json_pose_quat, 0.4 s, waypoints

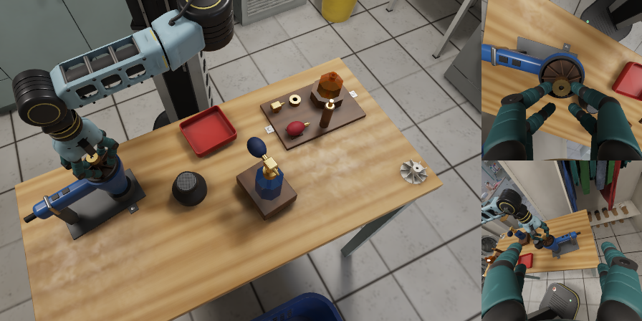R 415 -281 411, 58 56 -60, 44 -83 -34, 112, tips 19 -66 131, 19 66 131, -19 66 131, -19 -66 131. L 526 0 194, 0 0 -100, -81 59 0, 24, tips 18 20 131, 19 -20 131, -19 -17 131, -19 18 131. Base. Camera 833 353 824, -46 -6 -89, -7 100 -4
{"right": {"position": [0.415, -0.281, 0.411], "rotation": [0.255, -0.881, -0.145, -0.371], "gripper": 0.112, "thumb": [0.019, -0.066, 0.131], "index": [0.019, 0.066, 0.131], "middle": [-0.019, 0.066, 0.131], "ring": [-0.019, -0.066, 0.131]}, "left": {"position": [0.526, 0.000, 0.194], "rotation": [0.002, 0.453, -0.891, 0.001], "gripper": 0.024, "thumb": [0.018, 0.020, 0.131], "index": [0.019, -0.020, 0.131], "middle": [-0.019, -0.017, 0.131], "ring": [-0.019, 0.018, 0.131]}, "base": [0.000, 0.000, 0.000]}

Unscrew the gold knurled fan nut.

{"right": {"rotation": [0.254, -0.881, -0.145, -0.371]}, "left": {"rotation": [0.002, 0.454, -0.891, 0.002], "gripper": 0.005, "thumb": [0.019, 0.008, 0.127], "index": [0.019, -0.004, 0.126], "middle": [-0.019, -0.002, 0.125], "ring": [-0.019, 0.004, 0.126]}}
